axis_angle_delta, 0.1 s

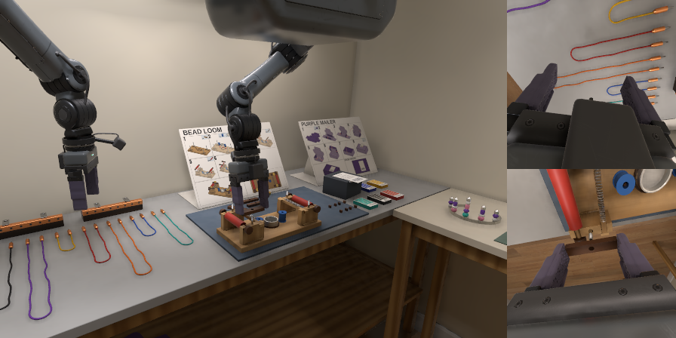R 183 -36 126, -20 0 -98, 0 -100 0, 69. L 390 324 160, 0 0 -100, 91 -41 0, 94. Base. Camera -459 417 457, 78 -56 -28, -57 -82 2

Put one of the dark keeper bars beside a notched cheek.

right position: 0.0 0.0 -0.2; rotation: 0.03 1.00 -0.08 0.5; gripper: 6.2
left position: 0.0 0.0 0.0
base: 0.0 0.0 0.0
